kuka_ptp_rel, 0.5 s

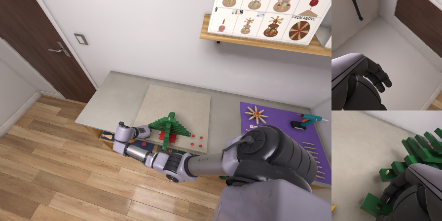R joints 23 -10 57 -40 -99 124, 486 -278 73, 6 1 -100, -46 -89 -4, 20, tips 14 28 124, 22 63 125, 5 63 125, -12 43 56, -28 40 51. L joints -14 9 135 0 -40 0, 478 295 345, 69 8 -72, -73 12 -67, 42, tips 15 -18 124, 23 -76 125, 5 -75 125, -13 -76 122, -34 -76 109. Torso joints 645. Base. Head -60 58. Camera 194 -60 894, 27 -46 -84, -87 -50 0

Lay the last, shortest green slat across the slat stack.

R: PTP_REL {A1 0.25, A2 -1.36, A3 5.33, A4 2.06, A5 8.77, A6 -17.24}
R: GRIP(5.3)
L: PTP_REL {A1 -0.01, A2 0.05, A3 0.00, A4 -0.01, A5 0.01, A6 0.05}
